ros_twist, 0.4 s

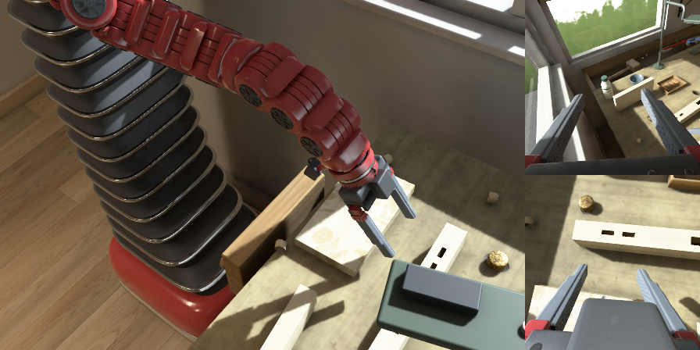R 719 -83 74, 50 15 -86, 10 -99 -11, 70. L 728 211 412, 86 -35 -38, -40 -91 -8, 80. Camera 924 -590 846, -45 46 -76, 77 63 -8

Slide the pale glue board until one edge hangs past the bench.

right_twist: {linear: {x: -0.062, y: -0.007, z: -0.038}, angular: {x: -0.03, y: 0.02, z: 0.02}}
right_gripper: {position: 0.070}
left_twist: {linear: {x: 0.000, y: 0.000, z: 0.000}, angular: {x: 0.00, y: 0.00, z: 0.00}}
left_gripper: {position: 0.080}
